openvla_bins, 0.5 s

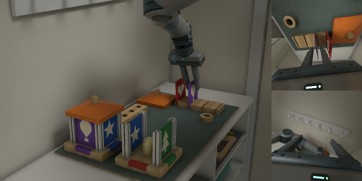R 235 -465 1156, -84 42 34, 20 -33 92, 128. L 233 -19 1477, 27 77 58, -85 -9 52, 30. Camera 577, -1 -94 -34

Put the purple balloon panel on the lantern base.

128 128 128 128 128 128 255 129 128 128 128 128 128 5
